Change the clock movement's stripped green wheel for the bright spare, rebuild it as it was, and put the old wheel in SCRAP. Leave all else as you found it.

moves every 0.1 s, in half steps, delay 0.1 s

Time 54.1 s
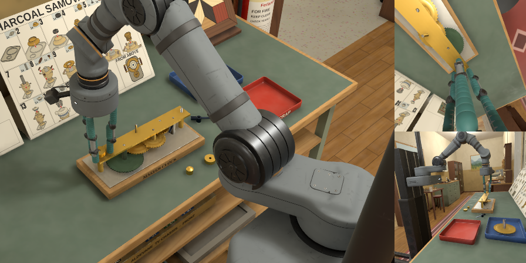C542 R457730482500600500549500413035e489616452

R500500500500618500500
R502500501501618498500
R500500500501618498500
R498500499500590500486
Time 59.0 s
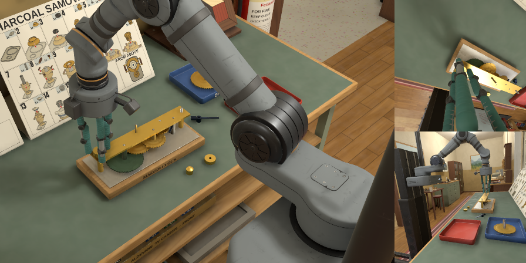C542 R457729481500600500495500600035e492615458

R500500500500618500500
R500500500500618500500
R500500500500618500500
R500500500500618500500
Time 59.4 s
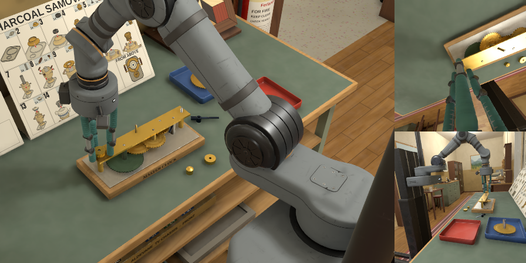C542 R457729481500600500567500574035e491615456

R500500500500618500500
R500500500500618500500
R500500500500618500500e493502486
R500500500500618500500
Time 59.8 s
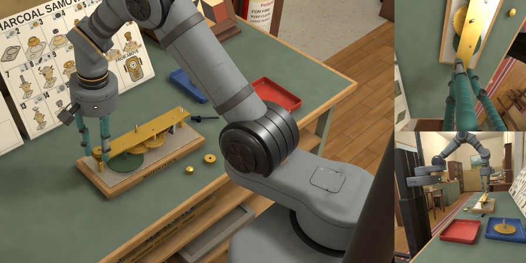C542 R457729482500600499600500494035e490615454

R498500499501616498500
R500500500501616498500
R500500500500618500500
R500500500500618500500
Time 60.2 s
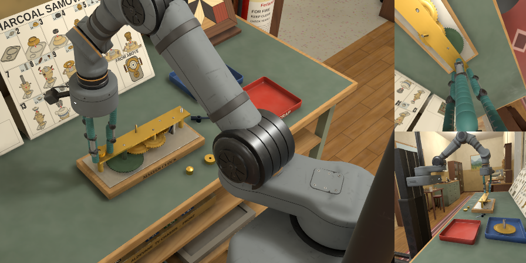C542 R457729481500600499549500413035e489616452

R500500500501618498500
R500500500501618498500
R500500500500616500500
R500500500500608500486
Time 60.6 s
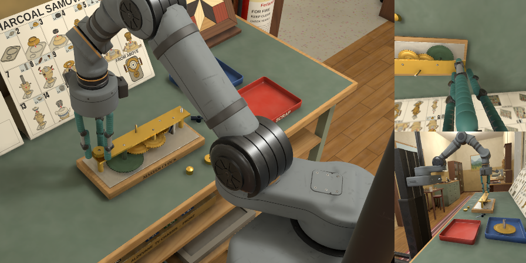C542 R457729481500600500464499407035e488617450

R500500500501568498500
R500500500501524498500
hold
hold
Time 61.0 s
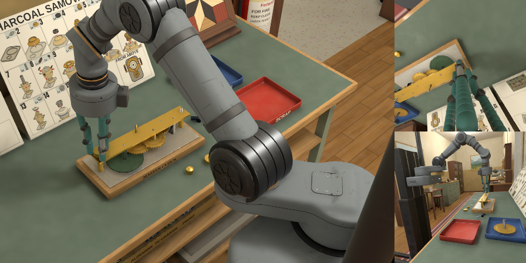C542 R457729481500600500446500416026e488618449

hold
R497500501500492500493
R497500501500450500504
R497500501500406500500
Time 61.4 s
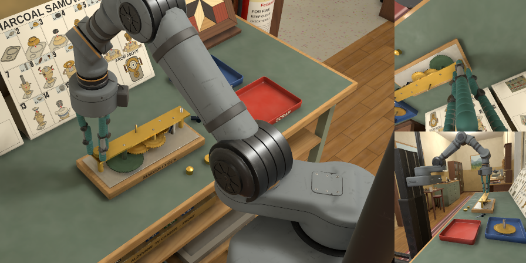C542 R457729481500600500469500405025e488618450

R498500499500386500500
R498500499499382502500
R498500499499382502500
R498500499500382500500
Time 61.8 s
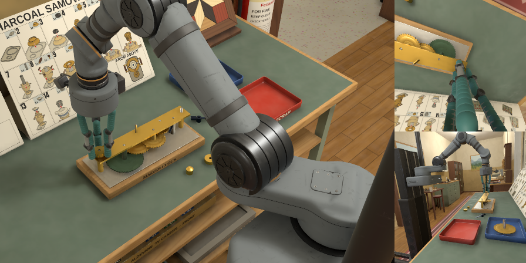C542 R457729482500600500544500410025e488616452

R498500499500382500500
R498500499499382502500
R498500499499380502500
R500500500500382500500
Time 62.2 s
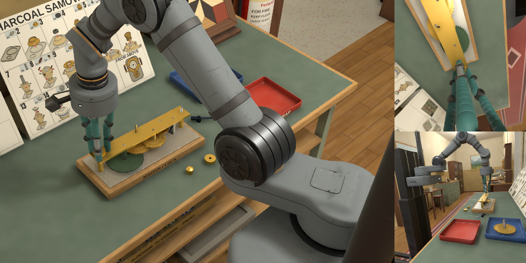C542 R457729482500600500598500478025e489615453

R500500500500382500500
R500500500500382500500
R500500500500382500500
R500500500500382500500
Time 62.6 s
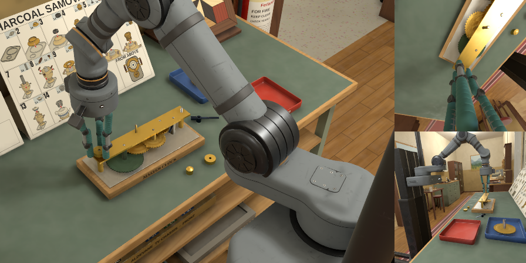C542 R457729482500600500571500571025e490614455

R500500500500384500500
R500500500500382500500
R500500500500382500500
R500500500500382500500
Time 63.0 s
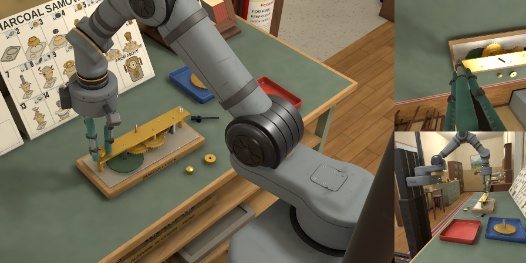C542 R457729481500600500501500600025e491614457

R500500500500382500500
R500500500500382500500
R500500500500382500500
R500500500500382500500
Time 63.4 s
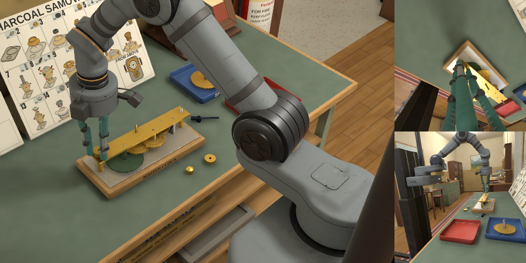C542 R457729481500600500423500563025e493615458

R500500500500382500500
R500500500500392500510
R500500500500432500509
hold
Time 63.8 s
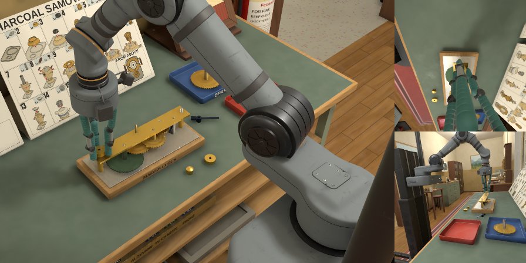C542 R457729481500600500400500494033e494615459

R500500500500496500500
R500500500500508500500
R500500500500550500500
R500500500500594500500
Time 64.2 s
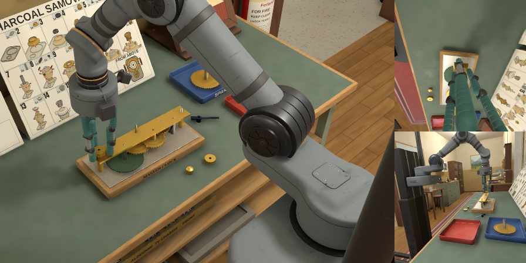C542 R457729481500600500402500519034e493615459

R500500500500614500500
R500500500500618500500
R499500502500618500500
R500500500500618500500
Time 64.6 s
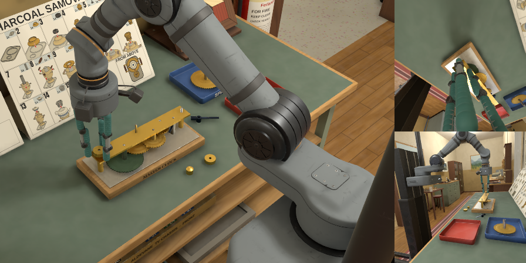C542 R456729482500600500452500588034e492615458

R500500500500618500500
R500500500500618500500
R500500500500618500500
R500500500500618500500
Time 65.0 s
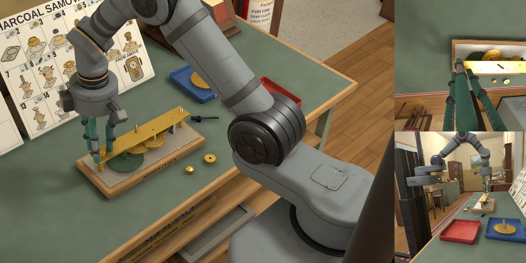C542 R457729481500600500528500596034e491614457

R500500500500618500500
R500500500500618500500
R500500500500618500500
R500500500500618500500
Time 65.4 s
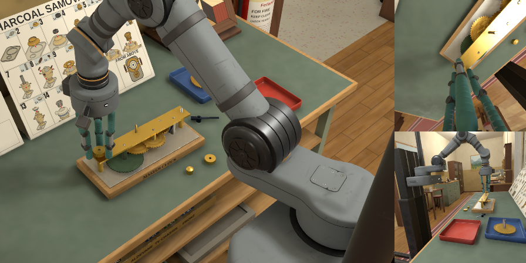C542 R457729481500600500592500538034e490614455

R500500500500618500500e491506484
R500498500500618500500
R498498499500616500500
R500500500501616498500
